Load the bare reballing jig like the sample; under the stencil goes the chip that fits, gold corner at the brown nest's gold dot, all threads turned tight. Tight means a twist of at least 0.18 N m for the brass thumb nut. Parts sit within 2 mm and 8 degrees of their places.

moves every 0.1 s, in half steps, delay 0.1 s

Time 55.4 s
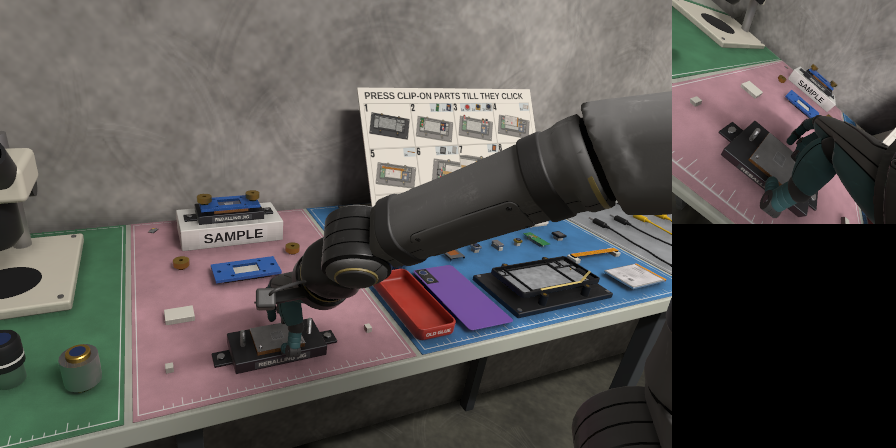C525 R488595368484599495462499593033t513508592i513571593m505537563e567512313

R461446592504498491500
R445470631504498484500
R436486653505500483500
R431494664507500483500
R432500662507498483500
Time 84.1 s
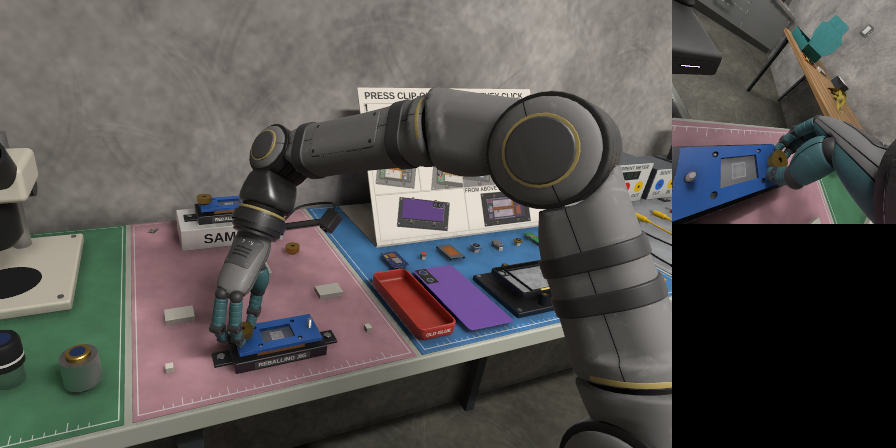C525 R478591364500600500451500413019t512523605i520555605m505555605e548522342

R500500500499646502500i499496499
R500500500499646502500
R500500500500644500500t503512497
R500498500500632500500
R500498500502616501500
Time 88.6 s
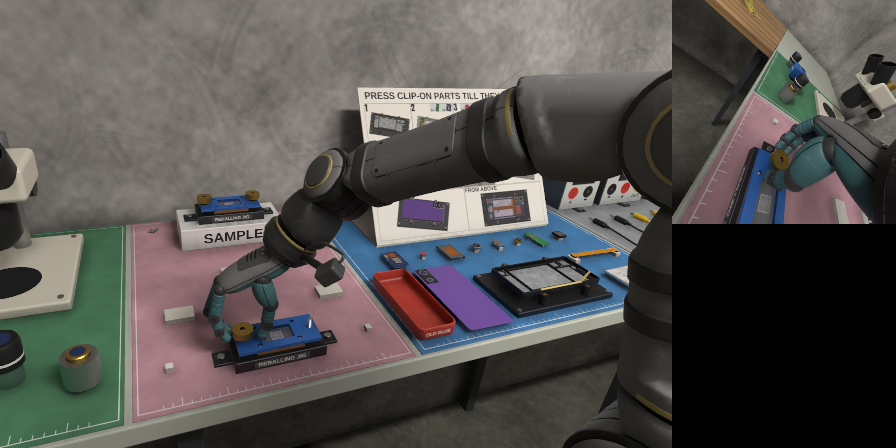C525 R478591363501600500403501477028t512518605i520560605m506560606e555514326

R501500503499354502500
R503500503499354502500
R503500503499354502500
R503500503498366499500
R503500503498382499500t501502500m500499500
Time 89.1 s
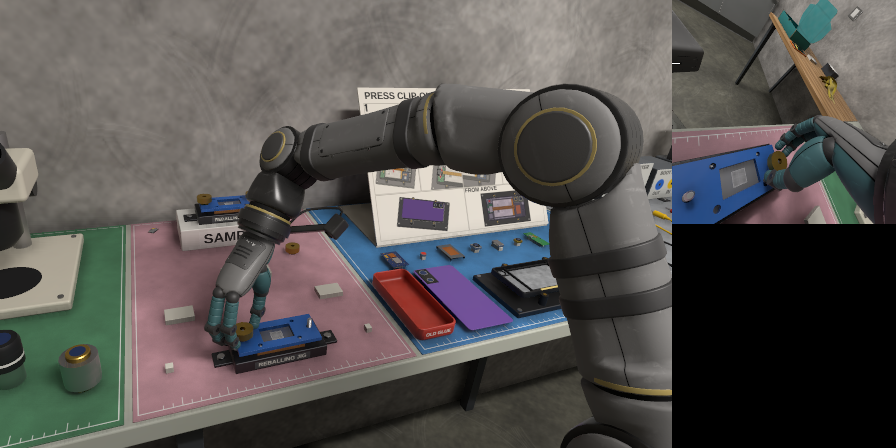C525 R478591363500600500455500410028t512518605i520560605m506560606e546523342

R501500503498406499500t501507500i500495500m500494500
R501500503500430500500
R499498502500454500500t500506500i500495500m500494500
Rt500500499i500495500m500499499
Ri500495500
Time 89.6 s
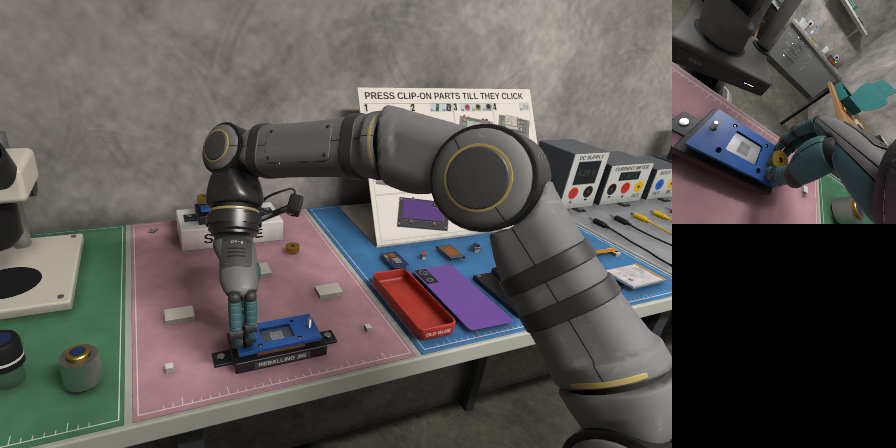C525 R478591364500600500518500402019t514523605i520555605m506555606e536533348

R500500500t499506498i500499499m500496498
Rt500511498i499498499m499494499
Rt500511498m499494499
Ri499497499
R500500500500512500500m500494498
R500500500500528500500
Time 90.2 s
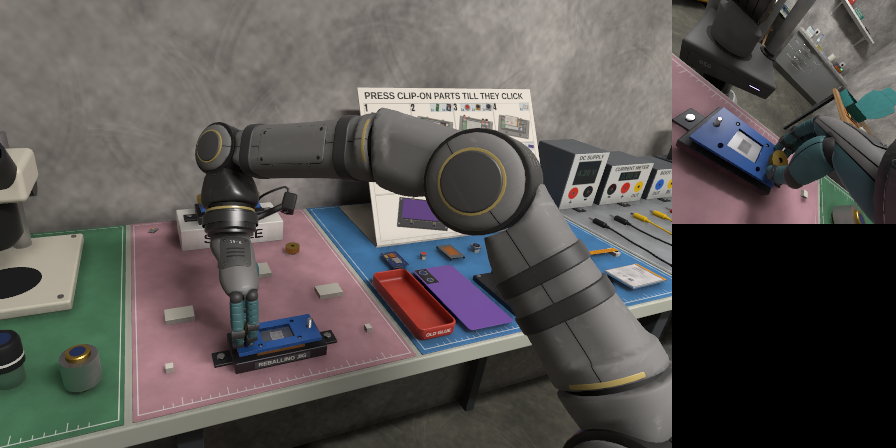C525 R478591364500600500521500402018t514524605i520554605m505555606e535533348

R500500500500554500500
R500500500500578500500
R501500498500602500500
R501498498500622500500
R501500498500634500500
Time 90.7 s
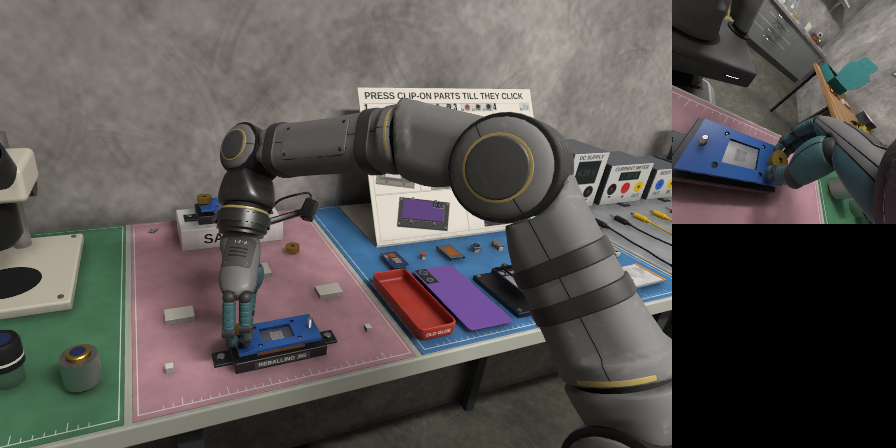C525 R478591364500600500486500401018t514524605i520554605m505555606e541528346

R500500500500642500500
R500500500500644500500t500511497
R500500500500646500500t500513497i500497499
R500500500500646500500t500514496i500496499m500494497
R499500502500644500500t501514496
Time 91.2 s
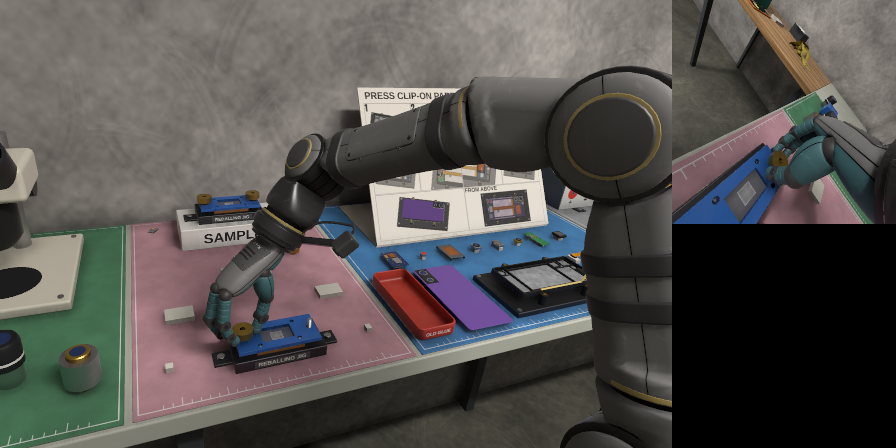C525 R478591363501600500409501459018t512523605i520553605m505555606e556514327

R499500502500634500500m500493497
R499500502502618501500
R499500502501602503500
R497500501501592503500t503512497m499491497
R497500501501588503500
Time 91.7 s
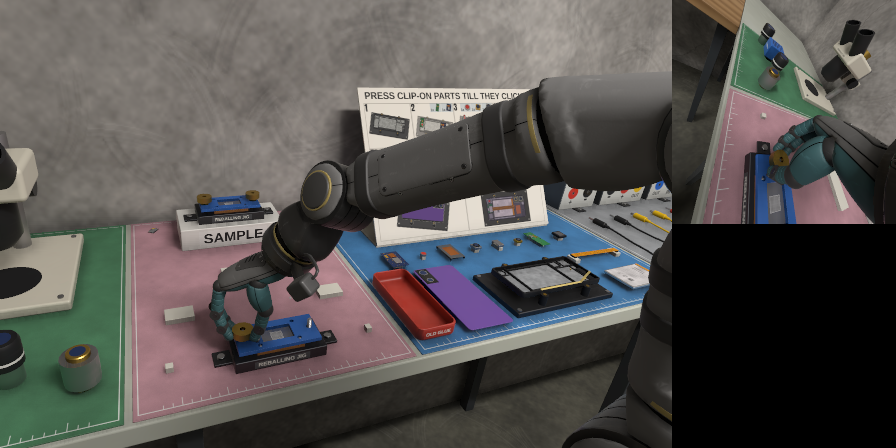C525 R478591363501600499406501534017t512525604i521554605m506556606e561512315

R497500501502586501500
R497500501501590498500
R498500504501604498500
R498500504503622499500
R498498506504636500500t502510497i498494498
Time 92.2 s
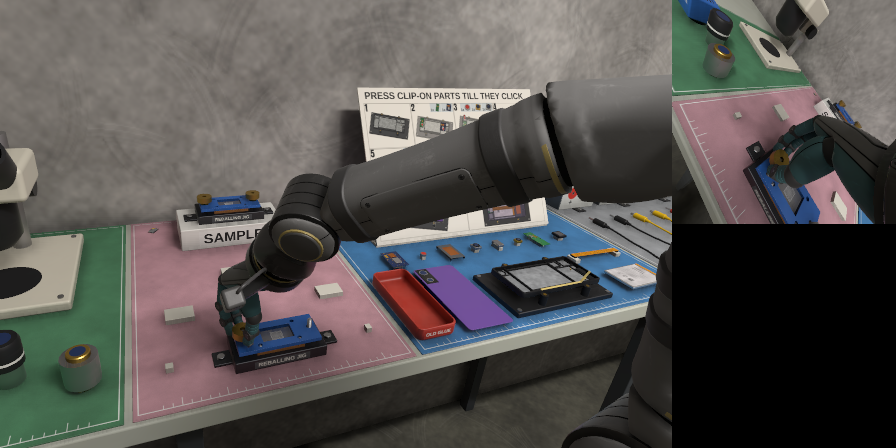C525 R478591363501600498440502580017t513526604i521554605m506557606e560512314

R498498506505644498500
R500498506505646498500
R500498504503646497500
R500498504503646497500
R501500503502644496500e402568558
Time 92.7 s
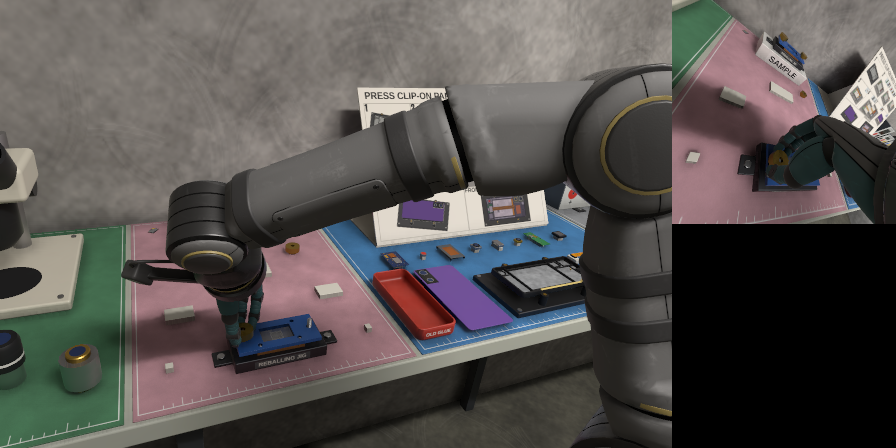C525 R478591364499600499527502596017t514525605i520554605m506555606e546517326

R502500501502630496500
R502500501501612498500t501509498i500496499m500494498
R502498501501586498500t500503500i500499500m500498500
R502498501501560498500t500499500i500501500m500501500
R502500501500522500500t500499500i499501500m500501500
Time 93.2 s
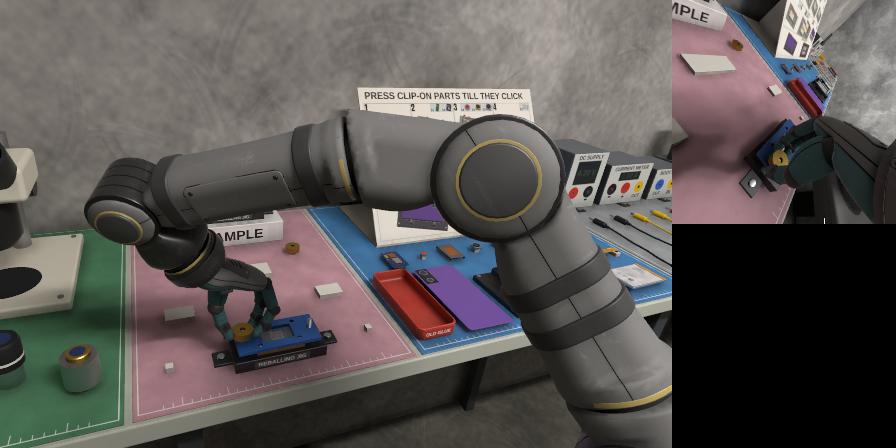C525 R478591364500600500591500541019t513524605i520554605m506556606e530529336

R502500501500484500500t500498500i500502500m500502500
R500500500500446500500t500498500i500502500m500502500
R500500500500416500500t500497500i500504500m500503500
R500498500500390500500i500502500e564446471
R500498500500372500500m500501499
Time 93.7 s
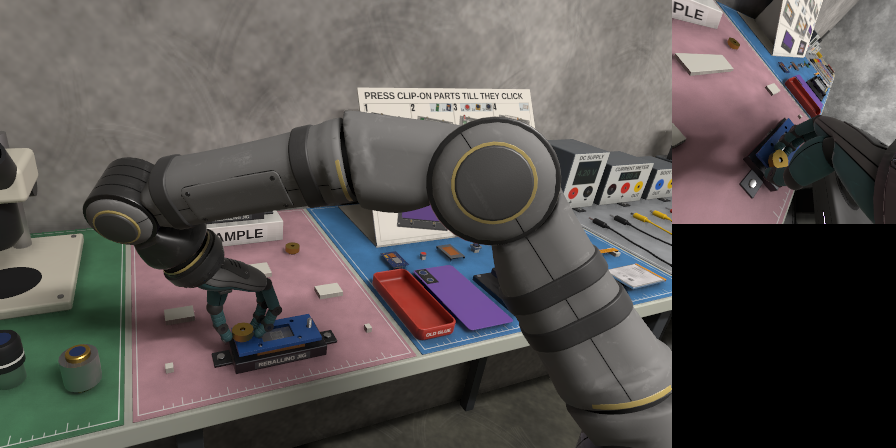C525 R478591364500600500585500552025t513521605i520558605m506559606e532527334

R500498500500360500500
R501498498500356500500i500501500
R502498496500354500500
R503498497500356500500
R503500497500362500500
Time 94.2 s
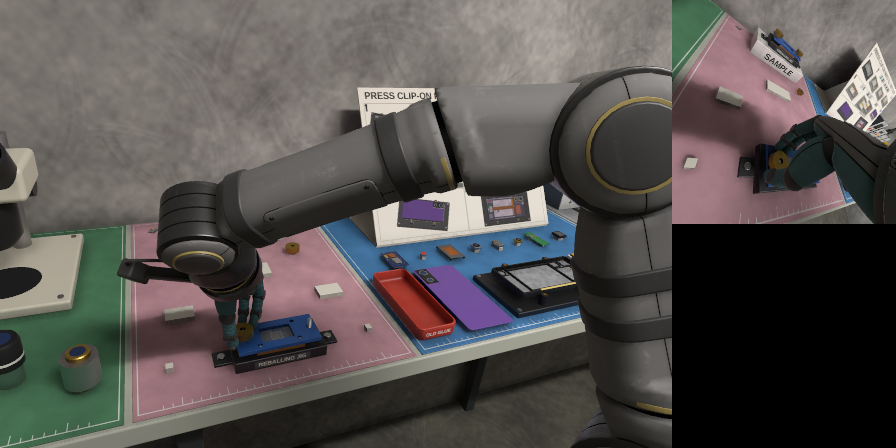C525 R478591364500600499514501599027t513519605i520559605m506560605e549515325

R503500499499368502500
R500500500501380503500
R498496504501392503500
R498496504503402503500
R498496504503408503500
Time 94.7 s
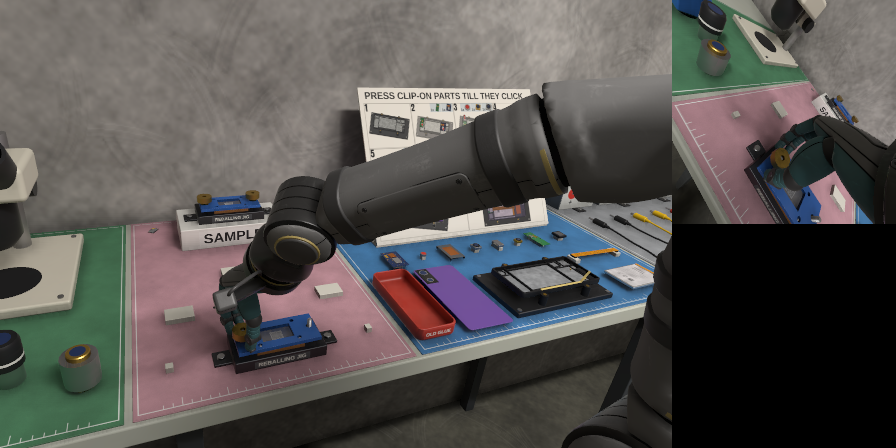C525 R478591363501600498434502575028t513519605i520560605m506560605e561512313

R500498504501408503500
R498498504501406503500
R497498503501398503500
R497496501500382504500
R499496502498368504500
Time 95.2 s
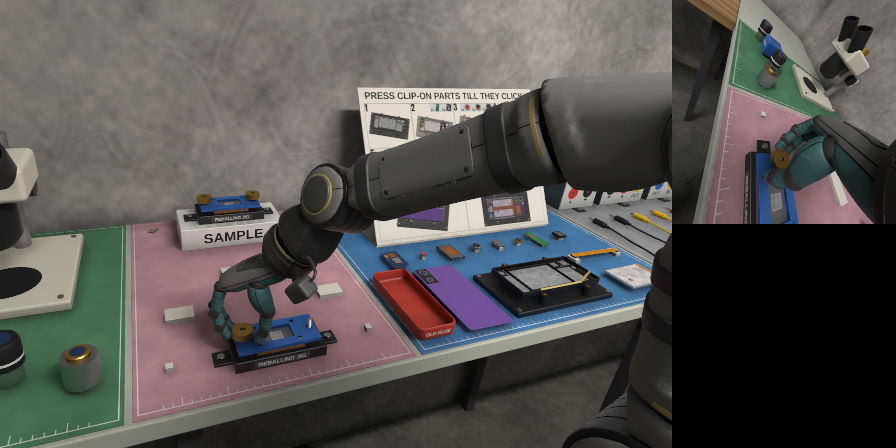C525 R479591363502600500403502524028t513519605i520560605m506560605e561512317

R499498502498358504500
R498498504498354504500
R501500503499354502500
R503500503499354502500
R503500503499354502500
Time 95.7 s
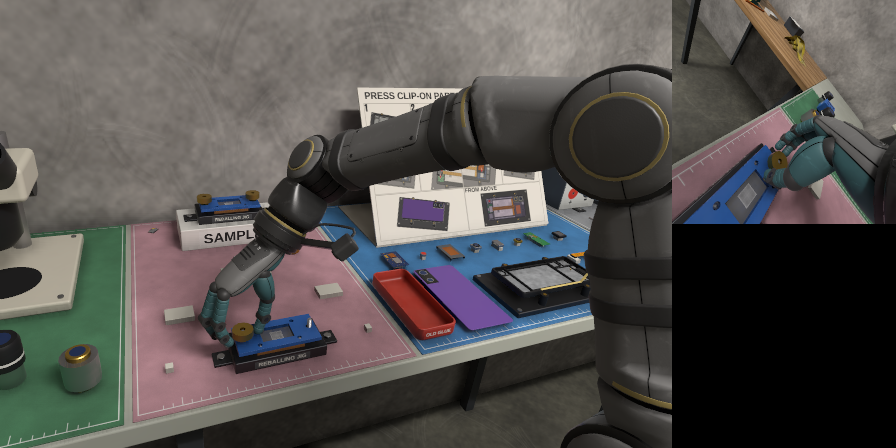C525 R478591363500600500427500431028t513519605i520560605m506560605e549519337

R503500503498360499500
R503500503498376499500
R501500503498398499500t499506499i500496500m500496500
R501500503500424500500m500495500
R499500502500448500500t500506500i500496500m500495500
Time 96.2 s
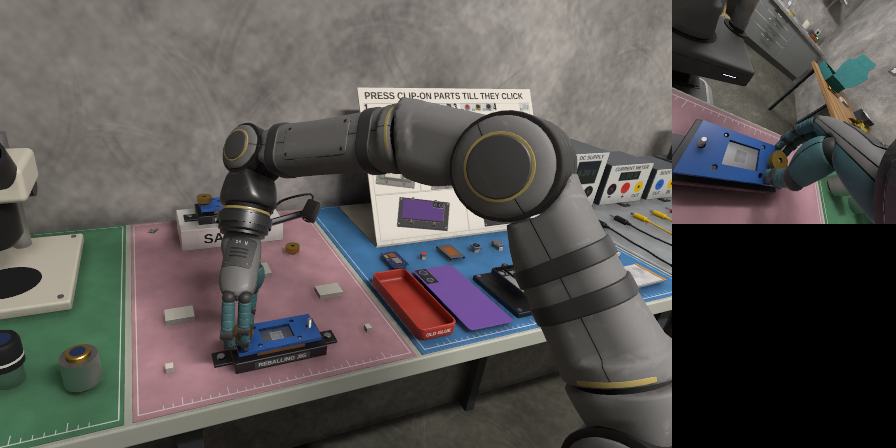C525 R478591364500600500497500400026t513520605i520559605m506559605e539529347

R500498500500470500500t500499500i500496500m499500500
Rt500501500i500499500m500499500
Rt500505498i500499499m500497499
Rt500507498
Rt500506499
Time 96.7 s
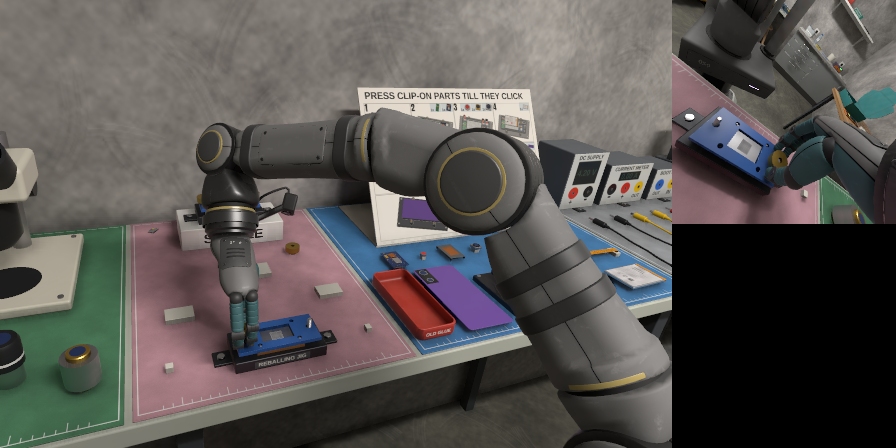C525 R478591364500600500521500402021t513523605i520555605m506557605e535533348

Rt500506499i499498500m500497499
R502500501500506500500t500507499m500496499
R502500501500522500500t500508498i500497500
R502500501500544500500
R500500500500572500500
R501498498500596500500m499495498
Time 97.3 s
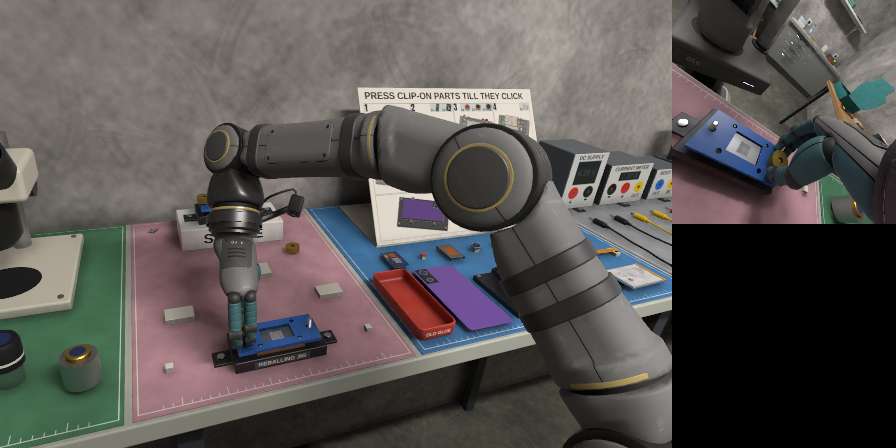C525 R478591364500600500509500400019t512524604i520555605m506556605e537532348

R501498498500618500500
R501498498500632500500
R500500500500640500500
R500500500500644500500
R500500500500644500500t502510497i499497499
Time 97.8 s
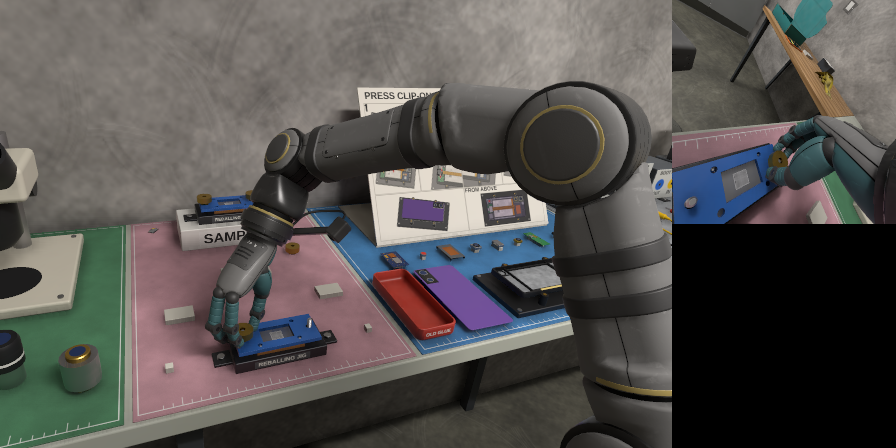C525 R478591364500600500435500424019t512523604i520554605m505555605e548521339

R500500500500644500500t502512497
R500500500500644500500m500495499
R500500500500638500500
R500500500500624500500
R500500500502606501500
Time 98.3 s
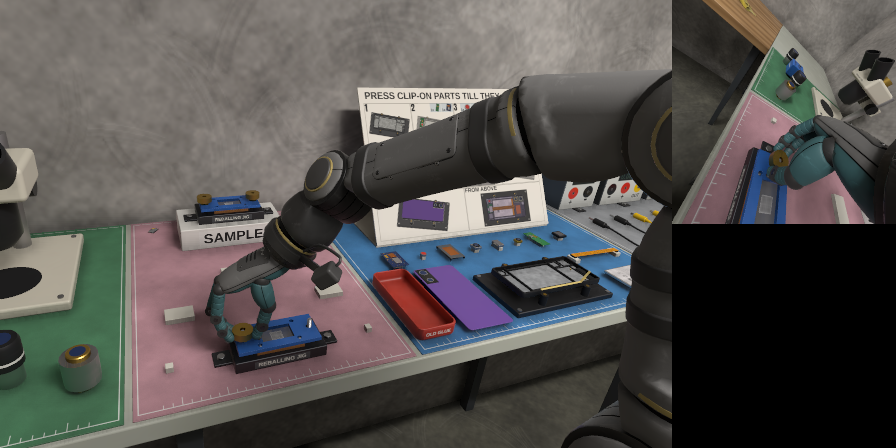C525 R478591363501600500400501508018t512525604i520555605m505556605e559512321

R497500501502594501500
R497500501502588501500t502509498i499494499m500493498
R496500500502586501500
R497500501502588501500
R497500501503600499500
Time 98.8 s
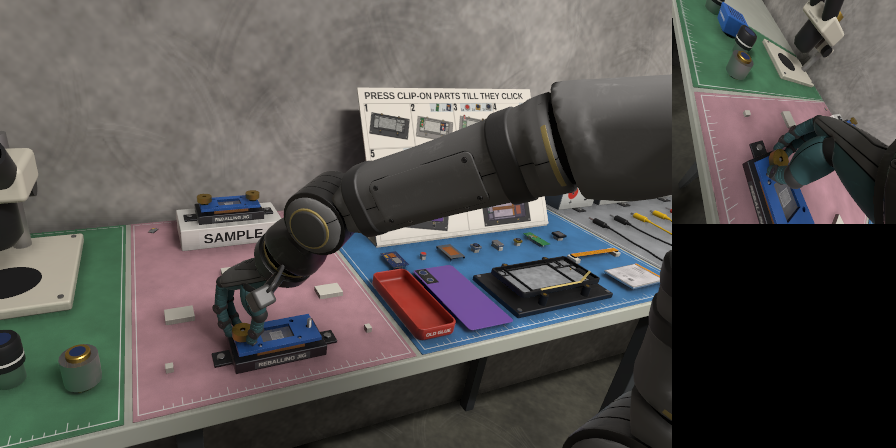C525 R478591363501600499424501565018t512525604i520555605m505557606e562512313

R497500503503616499500
R496498505503632499500
R498498506504640500500
R498498506504644500500e409538581
R498498504505646498500
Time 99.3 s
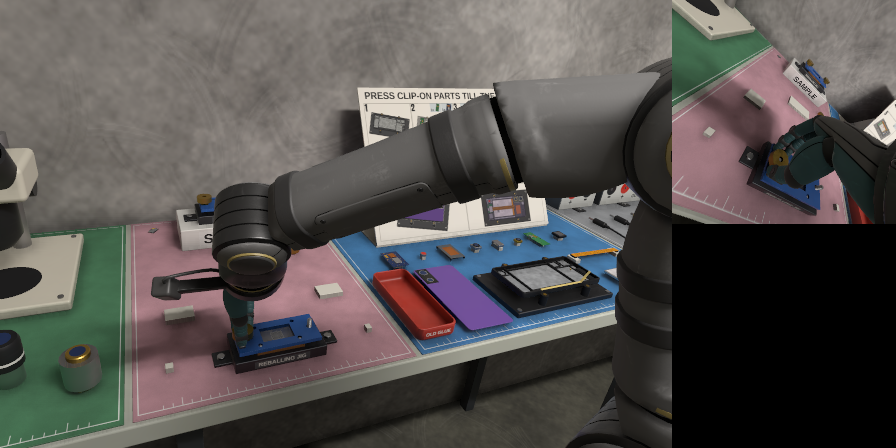C525 R478591363500600498493502600018t513525604i520555606m505556606e555513320

R500498504503646497500
R500500504502646496500
R501500503502634496500
R501500503502620496500
R501500503502594496500
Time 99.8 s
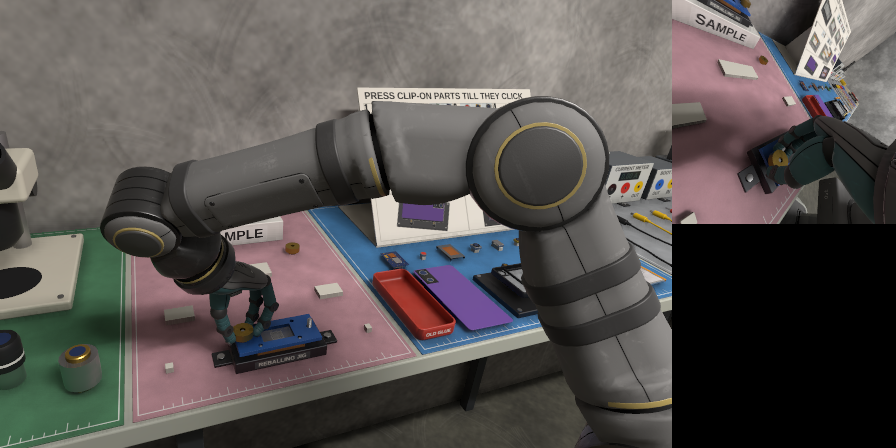C525 R478591364499600499576501565018t513524605i520554605m505556606e536523332

R501500503501570498500t501509498m501495498
R501500503501544498500t500504499i499498499m500498499
R502500501500524500500t500499500i500501500m499500500
Rm499501500
Rt501499500i500502500m500502500
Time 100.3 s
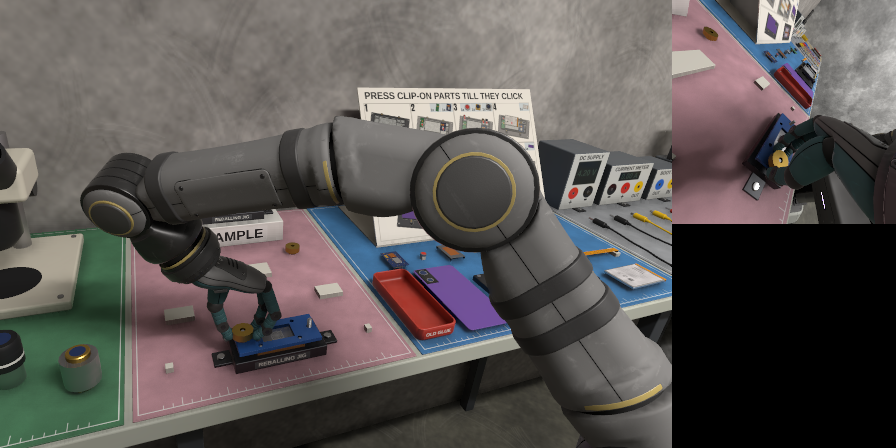C525 R478591364500600500595500530020t512523605i520555605m504557606e529530336

Rt501498500i500502500m500503500
Rt501496500i500504500m500504500
Rm500502500
Rt500498500m501501500
hold
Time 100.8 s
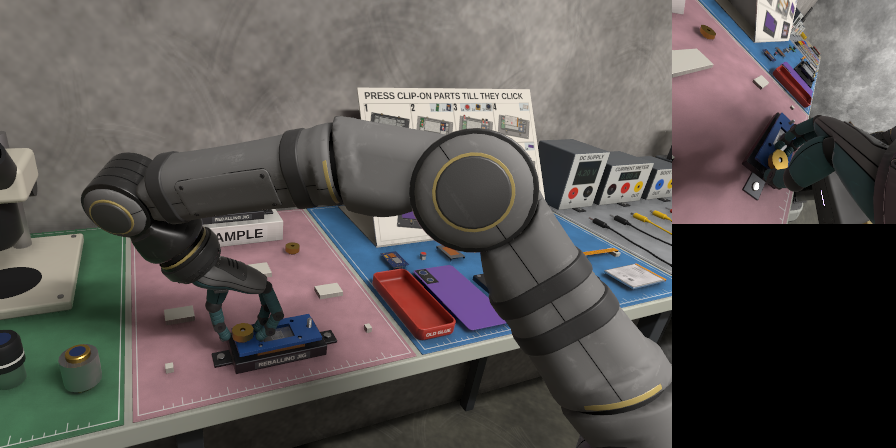C525 R478591364500600500596500530029t513519605i521560606m505560606e529530336

hold
Rm500499500
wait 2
R501474509498496499500
R503452519498486499500m500501500
R506448544500456500500e528478501
R511462567500424500500t500499500
R514482591500398500500
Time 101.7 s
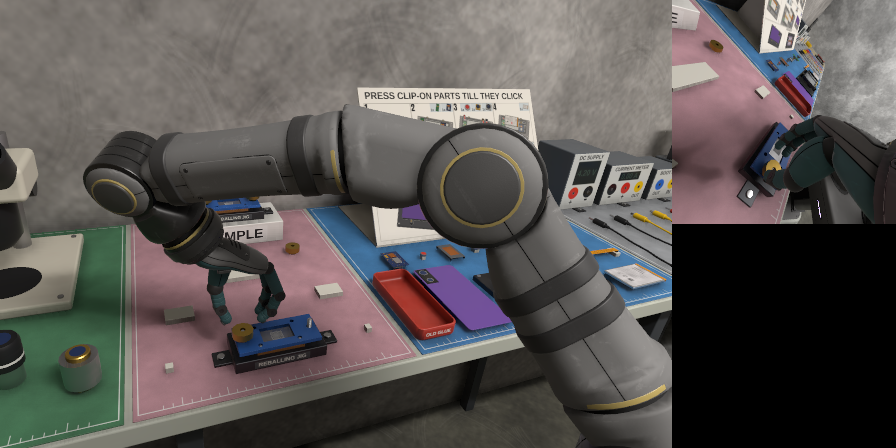C525 R478585369500600500589500545029t513519605i521560606m505560606e532528336

R516492602500386500500i499501500m500501500
R516496607500382500500
R516498607502380501500t500499500i500502500
R518498607502378501500i500501500
R518498607502378501500t500498500i500501500m500501500
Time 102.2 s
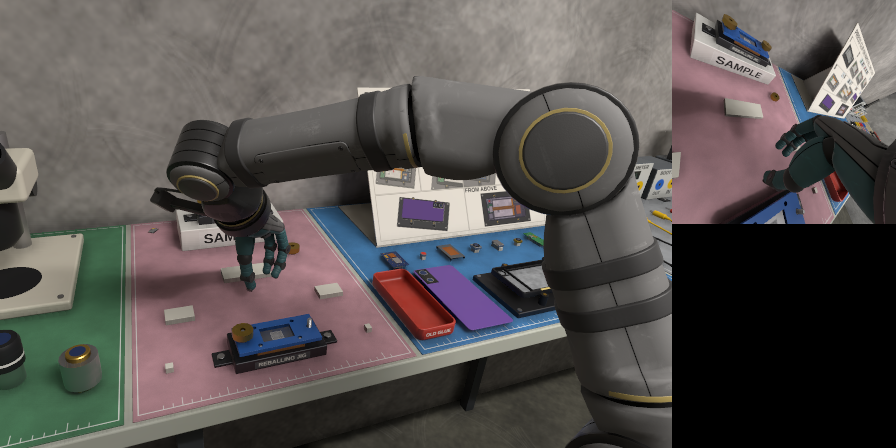C525 R481584386500600499541501591031t513518605i520562606m505561606e543521335

R517498609502378501500
R515500608501378503500i500501500m500502500
R515500608501380503500e556510552
R514498610501380503500t500499500i500501500
R516496613501380503500
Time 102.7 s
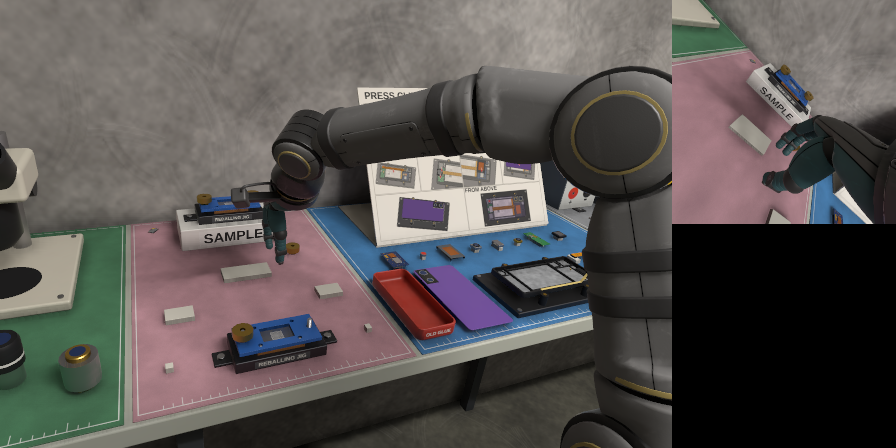C525 R484585406502600498462502593034t513516605i520563606m505563606e555517336

R516494613502380505500t500499500i500501500
R516496611501382507500
R518500601501390507500
R517518579500418504500
R512536553501446503500
